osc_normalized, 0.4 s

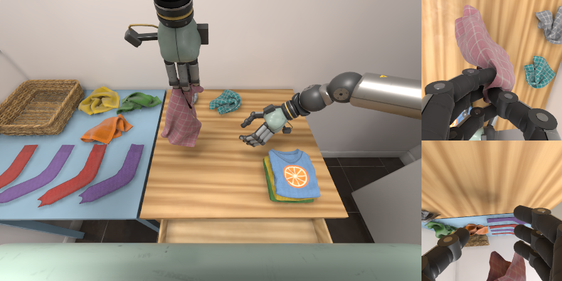R 516 -129 953, 0 74 -68, -100 0 0, 50, tips 0 -35 145, 23 33 147, 0 33 146, -23 33 146. L 491 57 1188, 20 0 -98, 98 2 20, 0, tips 0 4 144, 23 -4 145, 0 -14 148, -23 3 145. Base. Head 0 54. Camera 127 -1 1446, 58 0 -82, 0 -100 0

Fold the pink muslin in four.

[-0.034, 0.103, 0.017, 0.127, 0.085, -0.014, 0.20, 0.000, 0.000, 0.000, 0.000, 0.000, 0.000, 0.000, 0.000, 0.000, 0.000, 0.000, 0.000, 0.000, 0.000, 0.000, 0.000, 0.000, 0.000, 1.00, 0.000, 0.000, 0.000, 0.000, 0.000, 0.000, 0.000, 0.000, 0.000, 0.000, 0.000, 0.000, 0.000, 0.000, 0.000, 0.000, 0.000]
